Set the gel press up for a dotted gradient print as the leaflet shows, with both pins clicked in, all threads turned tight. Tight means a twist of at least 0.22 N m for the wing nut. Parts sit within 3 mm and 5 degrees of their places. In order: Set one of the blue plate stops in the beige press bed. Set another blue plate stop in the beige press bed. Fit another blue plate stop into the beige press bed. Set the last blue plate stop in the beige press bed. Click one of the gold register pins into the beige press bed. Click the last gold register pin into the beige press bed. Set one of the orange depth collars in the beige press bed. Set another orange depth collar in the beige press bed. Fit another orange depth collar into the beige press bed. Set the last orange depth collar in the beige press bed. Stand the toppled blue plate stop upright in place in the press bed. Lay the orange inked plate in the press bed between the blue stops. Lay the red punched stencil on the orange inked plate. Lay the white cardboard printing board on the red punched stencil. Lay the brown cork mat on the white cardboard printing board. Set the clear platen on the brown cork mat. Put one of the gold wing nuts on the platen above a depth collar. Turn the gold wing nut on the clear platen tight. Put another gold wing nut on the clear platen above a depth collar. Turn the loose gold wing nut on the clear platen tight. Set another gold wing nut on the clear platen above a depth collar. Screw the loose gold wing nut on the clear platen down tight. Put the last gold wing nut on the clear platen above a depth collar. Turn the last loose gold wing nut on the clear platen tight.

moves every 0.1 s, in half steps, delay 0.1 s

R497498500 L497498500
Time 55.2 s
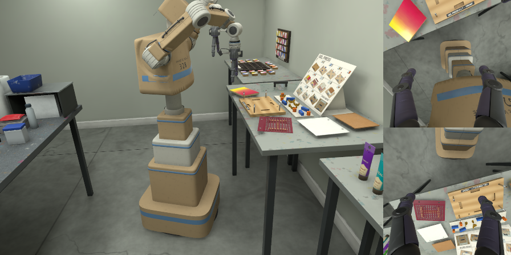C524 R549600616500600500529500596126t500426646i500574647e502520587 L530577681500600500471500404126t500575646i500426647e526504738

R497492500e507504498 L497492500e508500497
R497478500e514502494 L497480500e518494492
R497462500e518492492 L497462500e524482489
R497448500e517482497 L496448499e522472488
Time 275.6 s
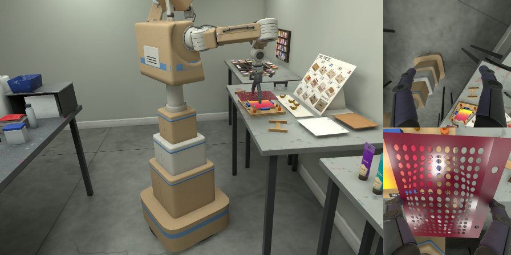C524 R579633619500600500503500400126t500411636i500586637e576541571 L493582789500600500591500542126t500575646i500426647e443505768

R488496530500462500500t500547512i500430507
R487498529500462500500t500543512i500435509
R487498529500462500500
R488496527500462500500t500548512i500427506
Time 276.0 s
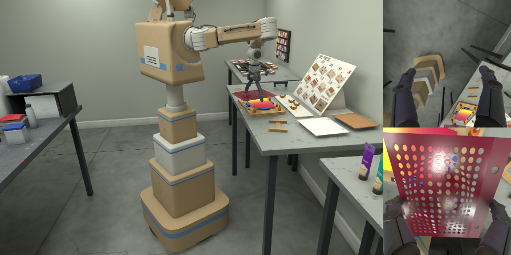C524 R577633626500600500531500405126t500411636i500586637e578540578 L493582789500600500591500542126t500575646i500426647e443505768

R487496529500462500500t500550512i500425505
R487498529501462501500i500427506
R487498529501460501500t500547512i500429507
R490498529501460499500t500543512i500434508
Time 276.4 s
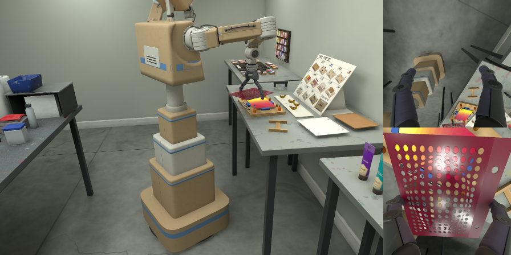C524 R575633632500600500556500417126t500411636i500586637e578540584 L493582789500600500591500542126t500575646i500426647e443505768

R488498530501462499500
R487498529500462500500t500548512i500428506
R487496529500462500500t500550512i500426505e499490537
R488496527500462500500i500427506
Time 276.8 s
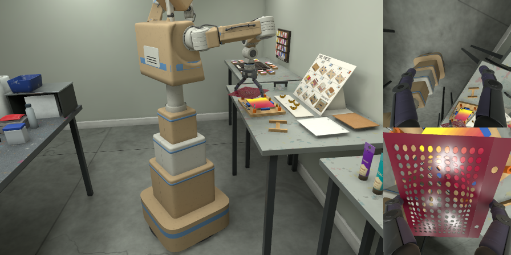C524 R572633638500600500577500436126t500411636i500586637e579539591 L493582789500600500591500542126t500575646i500426647e443505768

R488496527501462499500t500547512i500429507
R488498527500464500500t500543512i500434508
R490498526500466500500
R492498520500472500500t500548512i500428506
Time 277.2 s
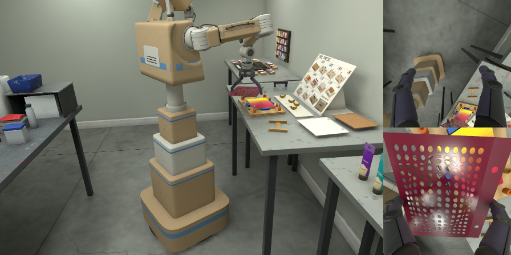C524 R570633644500600500591500459126t500411636i500586637e578538598 L493582789500600500591500542126t500575646i500426647e443505768

R493498513503482500500t500550512i500426505
R496496504503492500500i500427506
R497496497500498500500t500547512i500430507
Rt500543512i500435508
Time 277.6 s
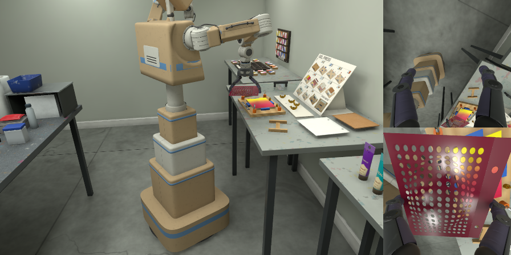C524 R569633648500600501596500472126t500411636i500586637e578538601 L493582789500600500591500542126t500575646i500426647e443505768

R500498497
Rt500548512i500428506
Rt500550512i500426505 B500496504
Ri500427506 B499485518
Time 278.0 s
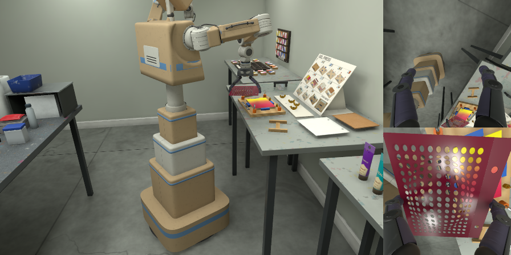C524 R569633648500600500596500472126t500411636i500586637e578537601 L493582789500600500591500542126t500575646i500426647e443505768

Rt500547512i500430507 B499470536
Rt500543512i500435508 B499458552
Ri500436509 B500450561
Rt500548512i500429506 B500450562
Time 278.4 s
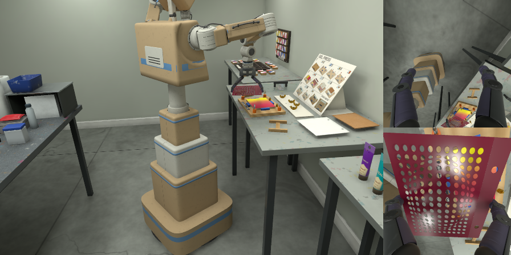C524 R574632648500600500598500481126t500411636i500586637e587538602 L485582782500600500587500550126t500575646i500426647e437505756

Rt500550513i500427506 B500455555
Rt500549512i500428506 B499467541
Rt500546512i500432507 B499482522
Rt500542512i500437509
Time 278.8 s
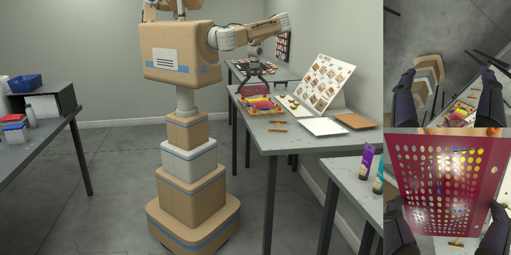C524 R583633649500600500600500497126t500411637i500586637e602538606 L475582767500600500578500562126t500575646i500426647e430505736

Rt500478493i500529494
Rt500467494i500552496
Rt500465489i500555490
Rt500486493
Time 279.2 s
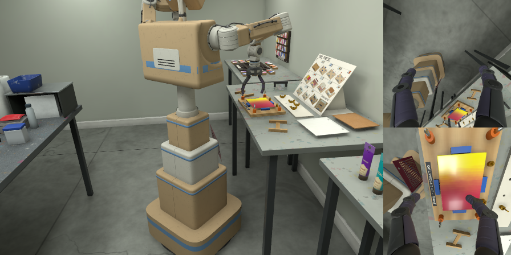C524 R582632650500600500600500498119t500426645i500562648e603537607 L473582767500600500577500563126t500575646i500426647e430505734

Rt500492495
Rt500497498
hold
Rt500501500
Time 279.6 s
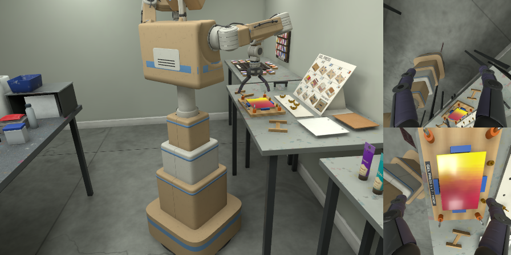C524 R583633650500600500600500498126t500412638i500587639e603537607 L473582767500600500577500563126t500575646i500426647e430505734

hold
hold
hold
hold
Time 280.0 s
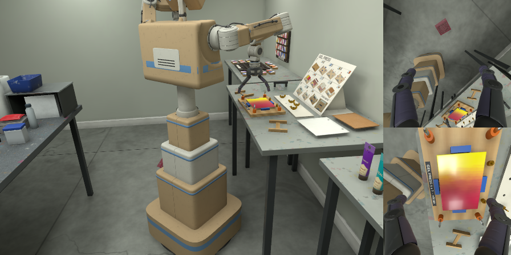C524 R583633650500600500600500498126t500412638i500587638e603537607 L473582767500600500577500563126t500575646i500426647e430505734

hold
hold
hold
hold
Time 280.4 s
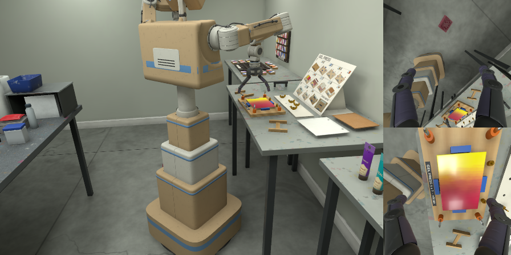C524 R583633650500600500600500498126t500413638i500587638e603537607 L473582767500600500577500563126t500575646i500426647e430505734

hold
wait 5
R501498496
hold
hold
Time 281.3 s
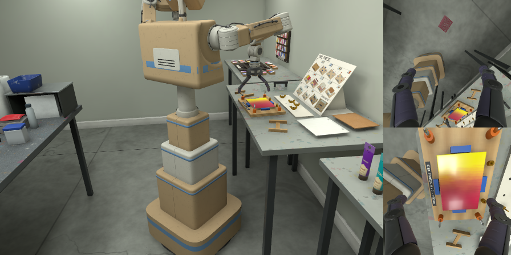C524 R583633650500600500600500498126t500413638i500587638e603537607 L473582767500600500577500563126t500575646i500426647e430505734

hold
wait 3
R501472496500502500500
R504450493500506500500
R512448487500518500500
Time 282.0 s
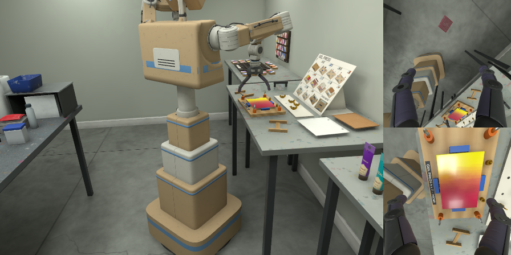C524 R583629649500600500600500497126t500413638i500587638e603537606 L473582767500600500577500563126t500575646i500426647e430505734

R520462481500532500500e503472476
R526468478500538500500e502470474
R527472479500538500500e503474473
R527472479500538500500
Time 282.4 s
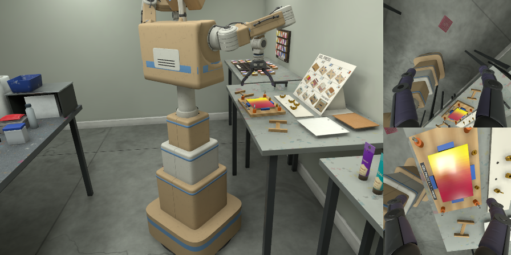C524 R588622646500600500597500475126t500413638i500587638e604530601 L473582767500600500577500563126t500575646i500426647e430505734

R526472478499538501500
R526472478500538500500
R526472478500538500500e500482476
R526470478500538500500e496474478
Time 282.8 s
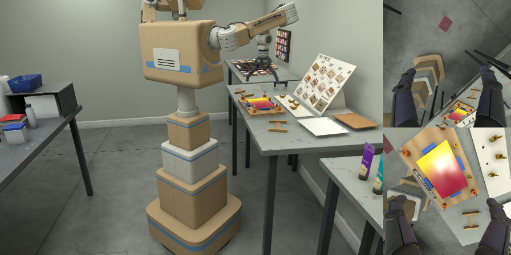C524 R593616642500600501586500450126t500413638i500587638e605527594 L473582767500600500577500563126t500575646i500426647e430505734

R526470478500538500500e495474479
R526470478499540499500e499488480
R527472479499538499500e501490479
R527472479500538500500e497486483
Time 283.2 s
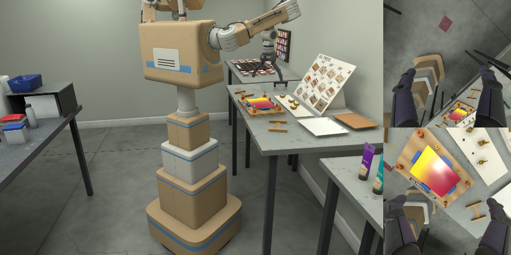C524 R599611638500600500569500428126t500413638i500587638e604522588 L473582767500600500577500563126t500575646i500426647e430505734

R526470478500538500500e494478480
R525470479500538500500e494482483
R525472479500538500500e497488486
R526472478500538500500e497490486
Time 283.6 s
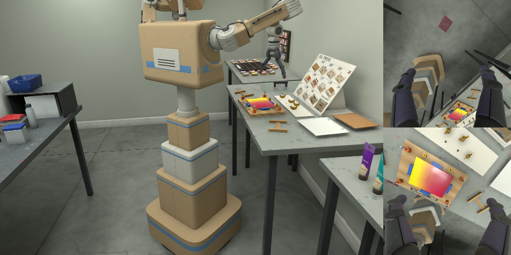C524 R605605634500600500547500412126t500413638i500587638e604519583 L473582767500600500577500563126t500575646i500426647e430505734

R526472478500538500500e494486489
R526472478499538499500e491482489
R525470479500538500500e493484490
R525470479500538500500e495488490
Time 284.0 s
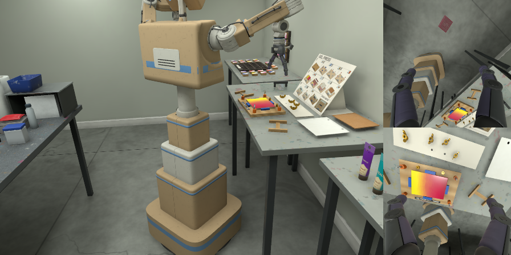C524 R610600630500600500521500402126t500413638i500587638e603516578 L473582767500600500577500563126t500575646i500426647e430505734

R525472479500538500500e493486493
R527472479499538499500e490482496
R526472478499538499500e491484498
R525470479500538500500e494488497
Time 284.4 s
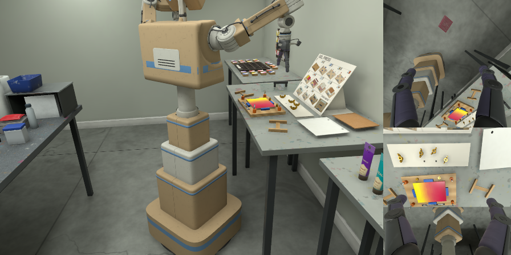C524 R616594626500600500493500400126t500413638i500587638e601513575 L473582767500600500577500563126t500575646i500426647e430505734

R525472479500538500500e491486498
R525472479500538500500e489482500
R525470479499538499500
R525470479499536499500
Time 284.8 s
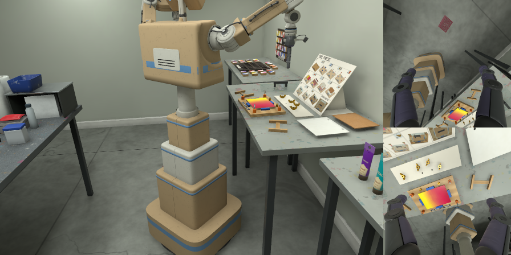C524 R621589622500600501467500406126t500413638i500587638e599510573 L473582767500600500577500563126t500575646i500426647e430505734

R526470481500538500500
R523474481500536500500e493488507
R519478482500530500500e489482509
R511484488499518499500
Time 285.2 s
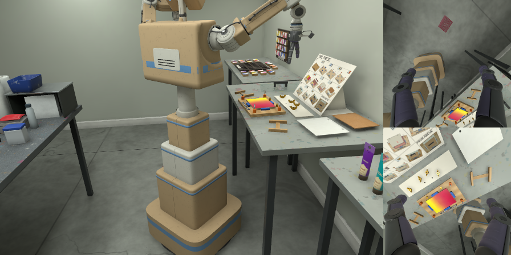C524 R627583618500600500444500417126t500413638i500587638e598508573 L473582767500600500577500563126t500575646i500426647e430505734

hold
hold
hold
hold
hold
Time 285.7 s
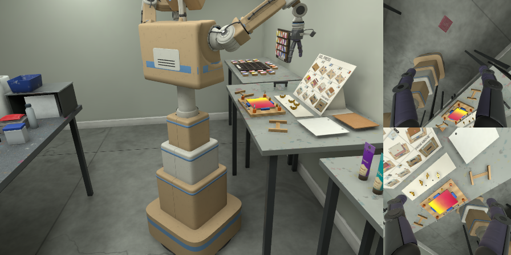C524 R628582618500600500440500420126t500413638i500587638e597506573 L473582767500600500577500563126t500575646i500426647e430505734

hold
R496498499
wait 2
R499498499
hold
B499504496
B498511489
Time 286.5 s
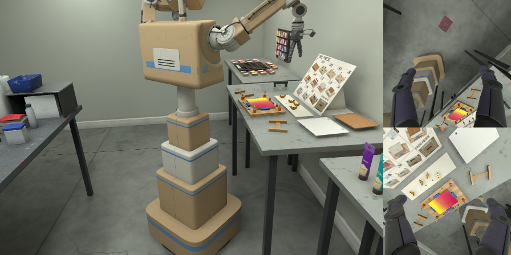C524 R628582618500600500440500420126t500413638i500587638e597506573 L473582767500600500577500563126t500575646i500426647e430505734

B496519481
B495526473
B493534465
B492540458
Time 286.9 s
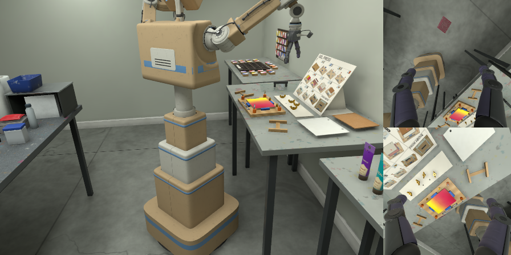C524 R622583614500600500436500423126t500413638i500587638e588506572 L475582770500600500580500559126t500575646i500426647e429505740

B492546452
B491552447
B490557442
B490561438
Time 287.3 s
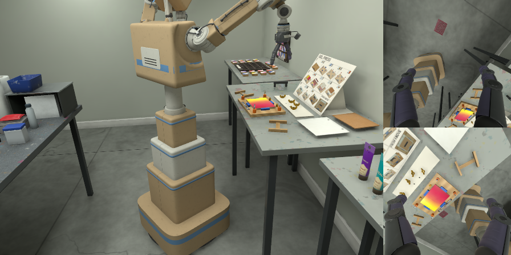C524 R604582606500600500426500433126t500413638i500587638e565506569 L479582781500600500588500548126t500575646i500426647e430505757

B490563435
B489565433
B489566431
B489567431
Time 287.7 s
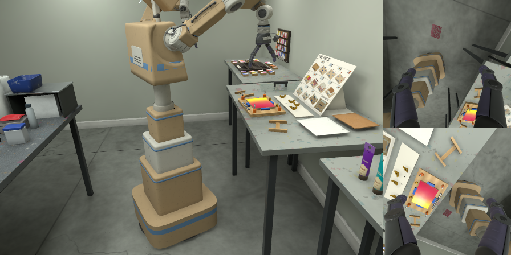C524 R578582600500600500415500447126t500413638i500587638e533506570 L487582795500600500595500531126t500575646i500426647e435505780

B490565434
B490564435
B490559439
B490555443
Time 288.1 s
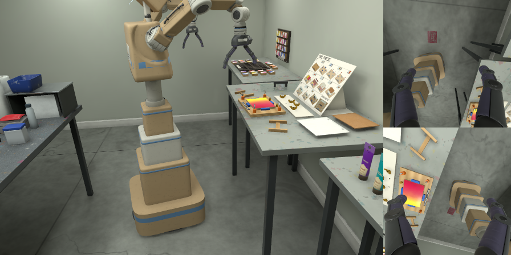C524 R550582599500600500406500465126t500413638i500587638e500506578 L499582807500600500599500512126t500575646i500426647e445505803

B491551448
B492546453
B493540459
B494533466
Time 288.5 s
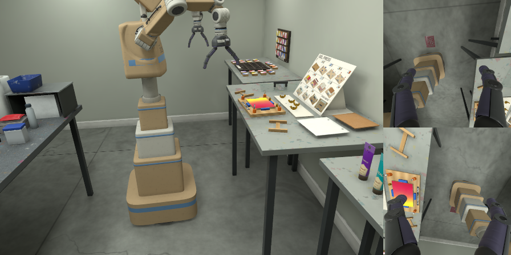C524 R528582601500600500402500480126t500413638i500587638e475506588 L509582815500600500600500497126t500575646i500426647e455505819

B495524475
B497517482
B498508491
hold
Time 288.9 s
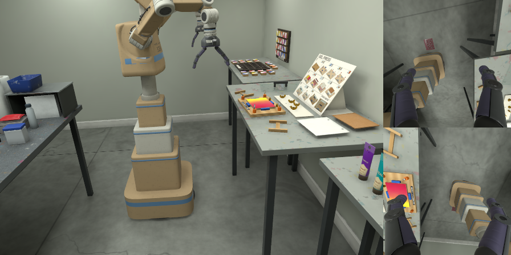C524 R517582604500600500401500488126t500413638i500587638e463506595 L515582819500600500599500489126t500575646i500426647e462505826

hold
hold
hold
hold
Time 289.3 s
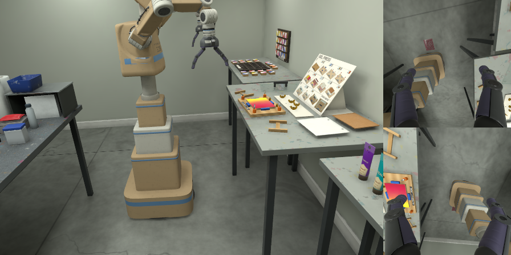C524 R516582604500600500401500488126t500413638i500587638e462506595 L516582818500600500599500488126t500575646i500426647e462505827

hold
hold
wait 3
L497498503
hold
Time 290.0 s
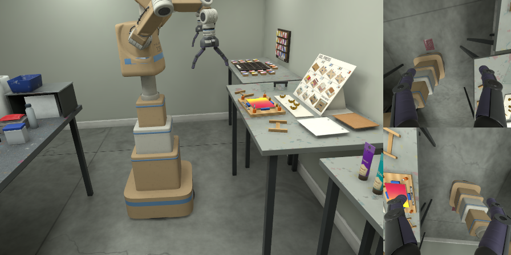C524 R516582604500600500401500488126t500413638i500587638e462506595 L515582818500600500599500488126t500575646i500426647e462505827

L496498502
hold
hold
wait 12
L490526499500498500500t500488500i500512500
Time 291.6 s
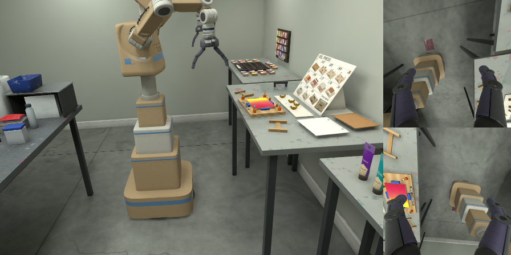C524 R516582604500600500401500488126t500413638i500587638e462506595 L515582819500600500599500488126t500575646i500426647e462505827

L480556498
L472584498500496500500t500489500i500511500
L469598498500494500500t500493499i500510499
L467606497499494499500t500494500i500511500
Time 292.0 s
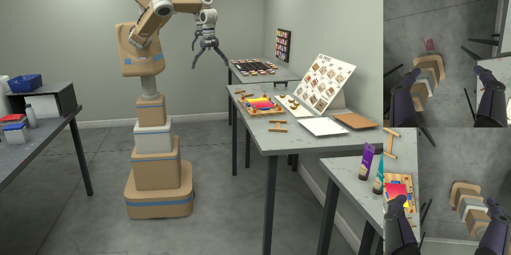C524 R516582604500600500401500488126t500413638i500587638e462506595 L513592818500600500599500490109t500563646i500438647e461511832

L469604496499494499500t500494500i500511500e504574537
L466604496t500494500i500512500e506580532
L466604496500496500500t500493500i500512497e502576527
L463604496501494499500t500493500i500512493e501576523
